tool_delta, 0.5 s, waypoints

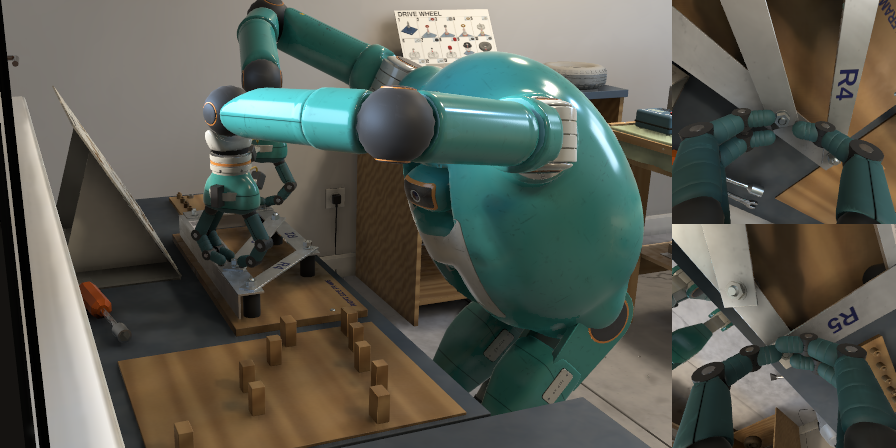R -131 446 1521, -1 100 0, -98 -1 19, 0, tips 0 -11 129, 12 0 127, -12 13 131. L -150 446 1206, 0 100 1, 87 0 -50, 16, tips 0 17 130, 12 -16 131, -12 -16 130. Base. Camera 504, 0 30 95, 100 -1 0

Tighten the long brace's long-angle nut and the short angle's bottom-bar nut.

R499506501500500616499t500506496i500500499m500490495 L500500500500500500501t500500500i500500501m500500500 B500500500
